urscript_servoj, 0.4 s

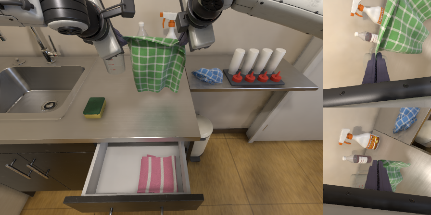R joints 101 26 -82 95 56 -79 -35, 642 -69 1176, 76 8 -64, -61 -24 -75, 2. L joints 120 37 -111 107 55 -59 -164, 639 129 1175, 84 -8 -53, -52 -38 -76, 2. Torso joints 400. Base. Head 0 46. Camera 150 0 1370, 70 0 -72, 0 -100 0
servoj([1.7578, 0.4561, -1.4380, 1.6668, 0.9739, -1.3816, -0.6105]) # right
rq_move(251) # right
servoj([2.1012, 0.6394, -1.9376, 1.8756, 0.9594, -1.0374, -2.8649]) # left
rq_move(251) # left
set_torso([0.400])
set_base([0.000, 0.000, 0.0000])
set_head([0.0008, 0.8007])

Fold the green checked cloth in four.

servoj([1.7258, 0.4243, -1.4503, 1.5535, 0.9312, -1.2972, -0.6597]) # right
rq_move(248) # right
servoj([2.0587, 0.5972, -1.9560, 1.7497, 0.9436, -0.9597, -2.8645]) # left
rq_move(249) # left
set_head([0.0008, 0.7992])
